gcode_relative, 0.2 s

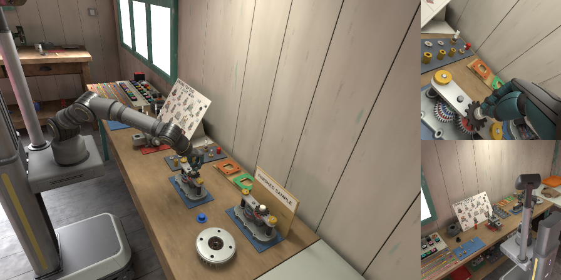R 469 -412 129, 1 0 -100, 100 -2 1, 0, tips 13 38 104, 21 43 105, 6 45 105. Base. Camera 70 -1084 726, 49 71 -51, 85 -53 8

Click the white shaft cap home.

G91 G1 X-7.6 Y-0.5 Z18.3 A0.2 B0.6 C0.5 S61.0
M100 (thumb) 0.0 -42.4 0.9
M100 (index) 0.2 34.7 0.2
M100 (middle) 0.0 32.0 1.2
